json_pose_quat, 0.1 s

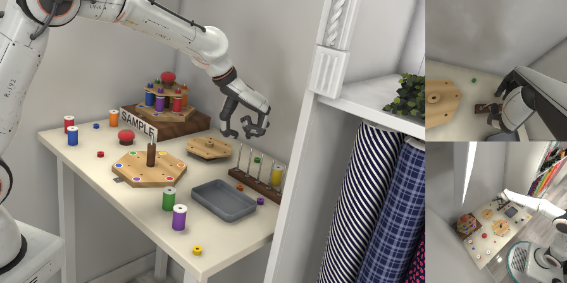R 643 -342 120, 0 0 -100, 58 -82 0, 9, tips 24 45 155, 25 88 157, 9 62 105, -14 57 94, -30 55 84. Camera -412 -619 587, 86 30 -41, 37 -92 12
{"arm": {"position": [0.643, -0.342, 0.120], "rotation": [0.000, -0.953, -0.304, 0.002], "gripper": 0.009, "thumb": [0.024, 0.045, 0.155], "index": [0.025, 0.088, 0.157], "middle": [0.009, 0.062, 0.105], "ring": [-0.014, 0.057, 0.094], "little": [-0.030, 0.055, 0.084]}}

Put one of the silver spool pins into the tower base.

{"arm": {"position": [0.643, -0.342, 0.116], "gripper": 0.007, "thumb": [0.024, 0.048, 0.155], "index": [0.025, 0.085, 0.157], "little": [-0.030, 0.056, 0.084]}}
